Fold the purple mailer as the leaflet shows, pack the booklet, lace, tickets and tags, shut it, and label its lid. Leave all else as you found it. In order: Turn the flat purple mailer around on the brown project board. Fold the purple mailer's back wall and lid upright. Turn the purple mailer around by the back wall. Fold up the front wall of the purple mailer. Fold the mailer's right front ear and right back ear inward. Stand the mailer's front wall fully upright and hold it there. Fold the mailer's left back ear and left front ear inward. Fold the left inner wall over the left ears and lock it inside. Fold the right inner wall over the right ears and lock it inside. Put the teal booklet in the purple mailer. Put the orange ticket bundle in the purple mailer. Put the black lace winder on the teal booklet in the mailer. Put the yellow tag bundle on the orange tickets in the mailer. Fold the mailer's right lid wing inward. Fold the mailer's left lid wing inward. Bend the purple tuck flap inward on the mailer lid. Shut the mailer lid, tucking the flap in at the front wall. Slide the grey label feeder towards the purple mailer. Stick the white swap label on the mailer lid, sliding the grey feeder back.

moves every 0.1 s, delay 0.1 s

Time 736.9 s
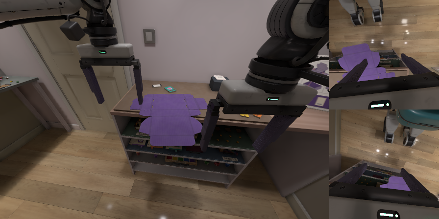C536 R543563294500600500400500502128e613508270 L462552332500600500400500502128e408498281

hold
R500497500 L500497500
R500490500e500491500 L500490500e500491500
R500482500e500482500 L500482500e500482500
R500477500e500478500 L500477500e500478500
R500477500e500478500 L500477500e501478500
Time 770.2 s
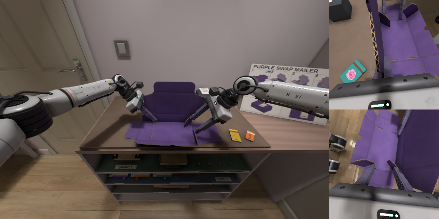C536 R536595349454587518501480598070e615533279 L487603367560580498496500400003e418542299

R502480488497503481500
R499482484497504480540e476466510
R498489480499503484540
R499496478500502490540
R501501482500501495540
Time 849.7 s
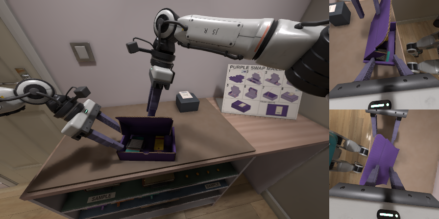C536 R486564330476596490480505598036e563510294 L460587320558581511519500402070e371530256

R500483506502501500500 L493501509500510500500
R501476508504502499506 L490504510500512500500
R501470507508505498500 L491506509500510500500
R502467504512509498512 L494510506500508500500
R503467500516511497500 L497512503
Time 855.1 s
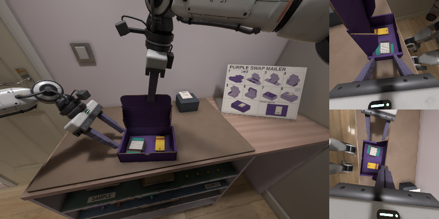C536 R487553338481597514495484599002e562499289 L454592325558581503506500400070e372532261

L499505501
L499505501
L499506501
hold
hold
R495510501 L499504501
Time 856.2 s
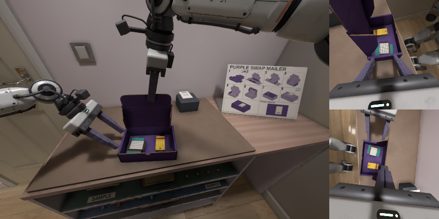C536 R487553338481597514494485599002e562499288 L455591324559581503506500400070e372532261

L502500499
L502504500
L501508500
L500509500
R500502501503500499500 L499508500
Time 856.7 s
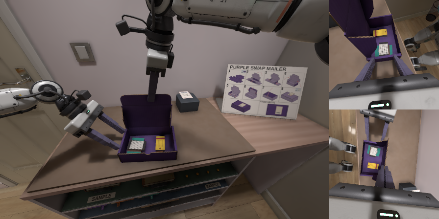C536 R487553338481597514494485599002e562499288 L456592324559581504506500400070e372532261

R500502503507500500500 L499509500
R499502505513500500500
R499502507518500500500
R499503508521501500500
R499504510522501500500
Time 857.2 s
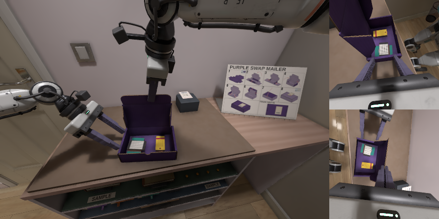C536 R487553339480592534495464593002e568496286 L456592324560580504506500400070e372532261

R499505510523501500500
R500506510523501500500
R500506510522501500500 L499510500
R500507510522501500500
R500508511522501500500
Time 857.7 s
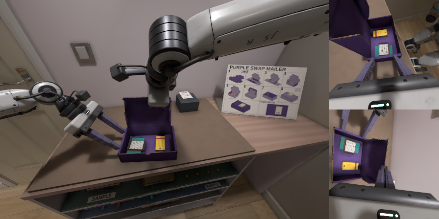C536 R487555344477569569496429570002e572489279 L456592324560580504506500400070e372532261

R500509511522501499500e480498501
R500510511521501499500e477504507
R500510511521502500500e475511513
R500510511520502500500e474517516
R500509511518502500500e474519515
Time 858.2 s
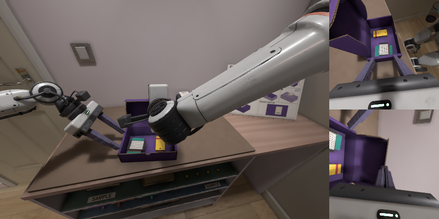C536 R487559348476533591498406534002e563490282 L456592324560580504506500400070e372532261

R500507509513502500500e479515511
R500505506508502500500e485510506
R500503504504502500500
hold
hold
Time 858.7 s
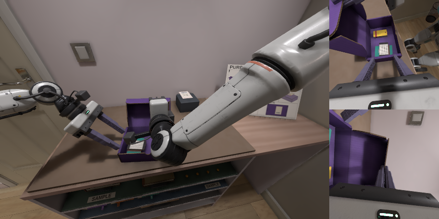C536 R486561350476516596499401516002e555497287 L456592324560580504506500400070e372532261

R501499500497501499500
R501497497494501499500
R501495493490502499500
R501493490486501499500
R501492487483501499500
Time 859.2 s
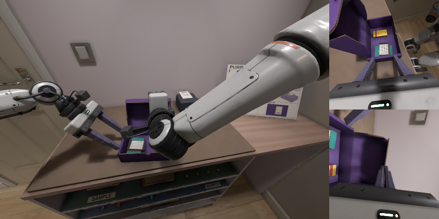C536 R487559348476528593498404528002e559493284 L456592324560580504506500400070e372532261

R501493486482501499500
R501494486483501499500e513484484
R501496487485501499500e510488487
R501498490488500499500e508493492
R501499494492500500523
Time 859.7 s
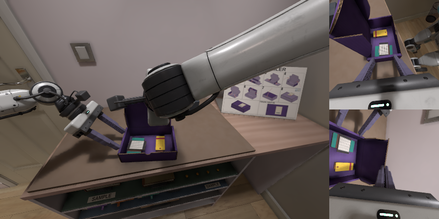C536 R487555340478557579496418558002e568484276 L456592324560580504506500400070e372532261

hold
hold
hold
R499500501500500500500
hold
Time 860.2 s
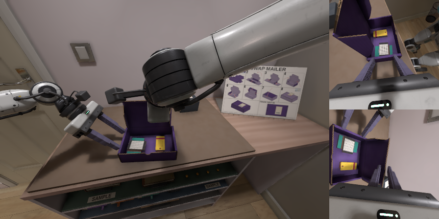C536 R487555338478561576496421561025e570484275 L456592324560580504506500400070e372532261

hold
R500498497
R501493492
R501486485499500500500
R501481481498500500500
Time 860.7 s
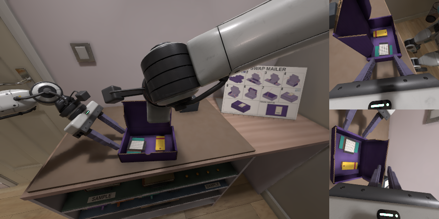C536 R488553336478561576496421562025e570483274 L456592324560580504506500400070e372532260

R501479488494500500500
R499479500488500500512
R496482514481499500500
R492488522476498501525
R490497525474498502500
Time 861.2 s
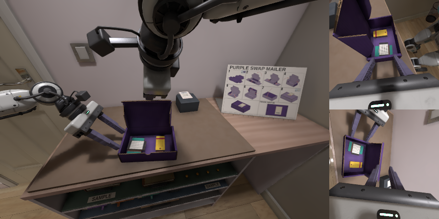C536 R487542335477576561496437577045e574482272 L456592324560580504506500400070e372532261

R489504524474497503500
R491509521475498502500
R494513518476499501500
R496513513481499501500
R498511509487500501500
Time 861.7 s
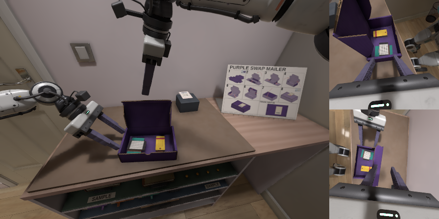C536 R482545345474595518494480598050e560498288 L456592324560580504506500400070e372532260

R500507506493501500500
hold
hold
R500500502500500500500
hold
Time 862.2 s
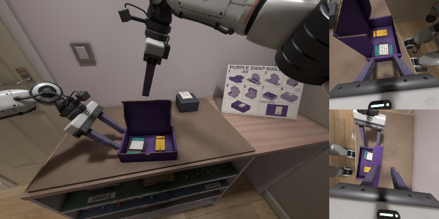C536 R482548346473596509494489599050e552503290 L456592324560580504506500400070e372532261

R499501501
R500503499
R501505497499500500500
R501508493498500500500
R500510488
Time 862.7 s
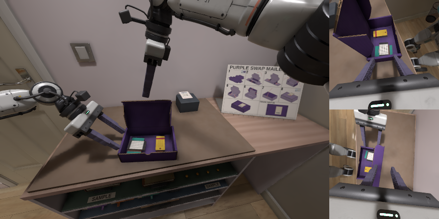C536 R482549345473596508494491599050e553503291 L456592324560580504506500400070e372532261

R501510484498500499500
R501510482
R501511482499500500500
R501512482e516495497
R501514483499500500500
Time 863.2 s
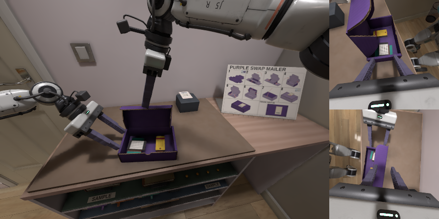C536 R483554335473596506494492600050e561502291 L456592324560580504506500400070e372532261

R501516484
R500518487
R500520489500500500492
R500519491501500500500
R500517494502500500485
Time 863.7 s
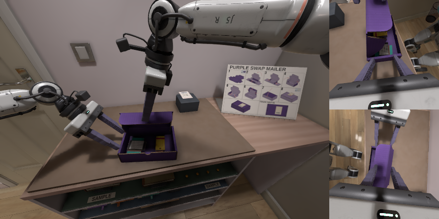C536 R483563327473596506494492600049e568502290 L456592324560580504506500400070e372532261

R500513497504500500500
R500511499505500499500
R500508500504500499500
R500505501502500500500
hold
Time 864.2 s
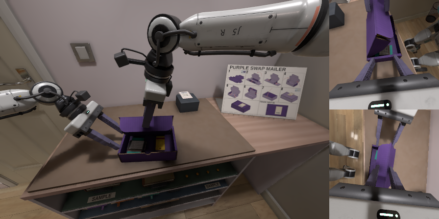C536 R483567324473596512494486599036e571501289 L456592324560580504506500400070e372532261

R500503503501500500500
hold
R500502503
R500502503
R500504501503500500500
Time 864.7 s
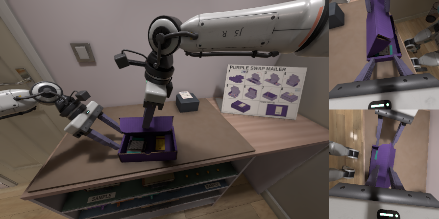C536 R483567324473595513494485599035e572501289 L456592324560580504506500400070e372532261

R500507499506500500500
R500512495510500500500
R501516493513500500500
R501518492514500500500
R501519492513500500500e496483489
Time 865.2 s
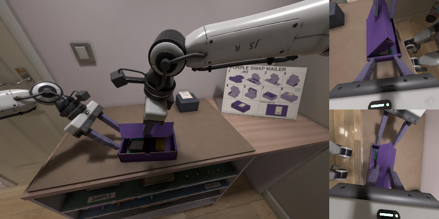C536 R484572321472592528494469595035e574497286 L456592324560580504506500400070e372532261

R500519493511500500500
R500518495509500500500
R500517497506500500500
R500516499504500500500
R500514500500500500500
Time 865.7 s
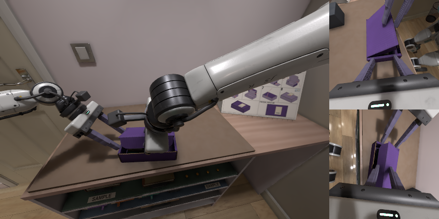C536 R484581316471585543495454588037e571491282 L456592324560580504506500400070e372532261

R500512500495500499506
R500510500488501499500
R501508500482501498512
R500507499477500499500
R500507497475499499500
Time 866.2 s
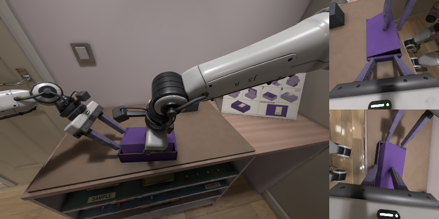C536 R484586314473593526495472596049e572497286 L456592324560580504506500400070e372532261

R500509497479499499500
R499510498485500499500
R499511499492500500500
R500514500496500500500
R500516500
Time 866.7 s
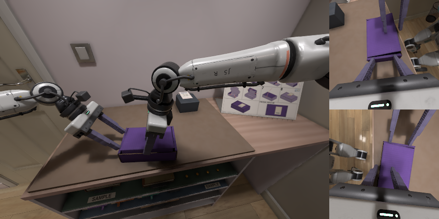C536 R484588313473596500494498600048e572508293 L456592324560580504506500400070e372532261

R500517499
hold
hold
R500515499498499499500
R500513500499499499500
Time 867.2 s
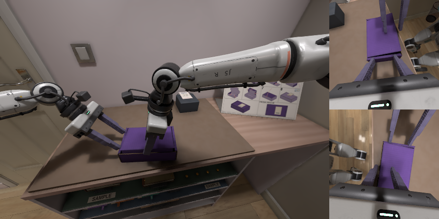C536 R484588313473596501495497600048e573508293 L456592324560580504506501400070e372532261

R500509500500500499500
R500505500502500499497
R499502500505500500500
R499501501508500501489e500486492
R499500501510500501500
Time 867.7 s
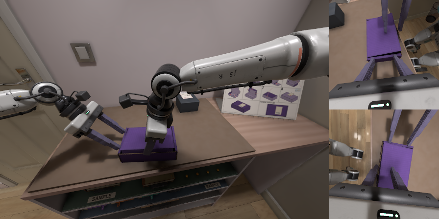C536 R484588313473596510495488599039e573505291 L456592324560580504506500400070e372532261

R500501501509499500500
R500501503507499500500
R499500504504500500500
R500499504
R500498504499500500500
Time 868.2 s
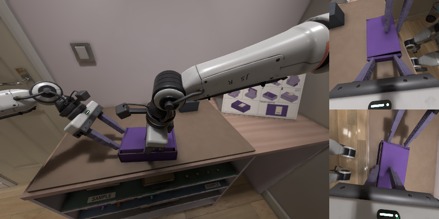C536 R484588314473594522494475597038e572499288 L456592324560580504506500400070e372532261

R500495505496500500500
R500493505493500499500
R500492505492500499500
R499492505492500500500
R499493504493500500500
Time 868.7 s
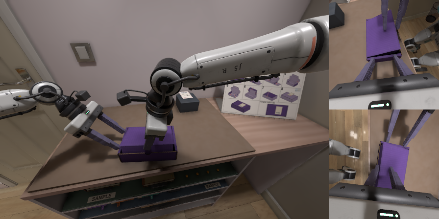C536 R484584315474596512494486599038e573502289 L456592324560580504506500400070e372532261

R499496503496500500500
hold
hold
R500501501503500501500
R500502501507500501508
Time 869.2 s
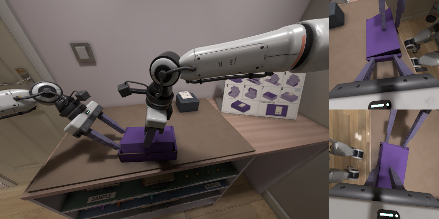C536 R484582316474596507494491599038e572504290 L456592324560580504506500400070e372532261

R500504500512501500500
R500505499516501500500
R500506500518500501500
R500505501517499501503
R499503501513499501495e488481487
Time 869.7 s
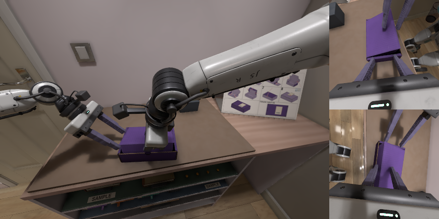C536 R484584315472590533495464593046e572495285 L456592324560580504506500400070e372532261

R499501502509500500491
R500498503506500500500
R500496506
R499492508499501500500
R499488509496501499500
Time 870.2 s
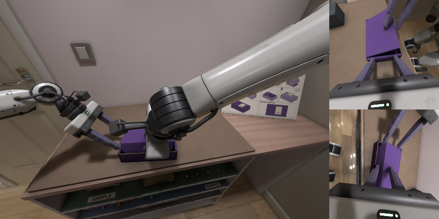C536 R484583315471585543494453588038e568489280 L456592324560580504506500400070e372532261

R499485511491500499500
R500484511486500500512
R500482510483500500500
R500481509481500500500
R499478508483500500500
